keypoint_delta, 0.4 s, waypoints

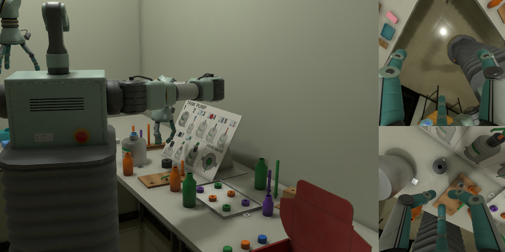R -113 545 1775, 0 100 0, 55 0 -83, 29, tips 0 -22 146, 19 11 146, -19 11 146. L -657 214 1606, 0 100 0, 98 0 19, 142, tips 0 82 147, 71 -41 147, -71 -41 147. Base. Camera 687, 0 26 97, 100 -1 0

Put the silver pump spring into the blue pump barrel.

R557541460482501489516500510t500500500i500500500m500500500 L500500501 B500500500
